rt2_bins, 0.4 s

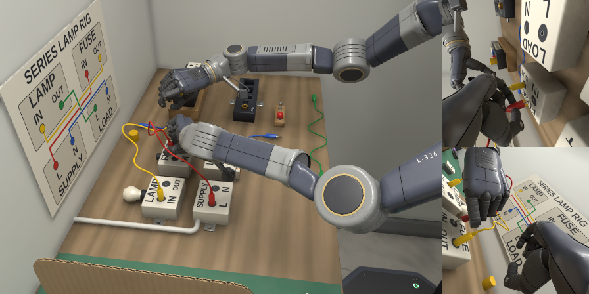R 735 -196 118, 69 25 -68, 33 73 60, 15, tips 17 26 106, 17 68 108, 6 44 74, -10 40 67, -21 39 60. L 708 -92 72, 78 -15 -61, 19 98 0, 0, tips 18 -37 105, 18 -59 107, 6 -45 63, -10 -43 56, -22 -42 51. Base. Camera 467 650 698, 11 -77 -63, -99 -13 -1

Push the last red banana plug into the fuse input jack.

0 128 128 128 128 128 128 215 128 128 128 128 128 128 128 128 128 128 128 128 128 128 128 128 127 124 128 128 128 255 128 128 128 128 128 128 128 128 128 128 128 128 128 128 128 128 128 128
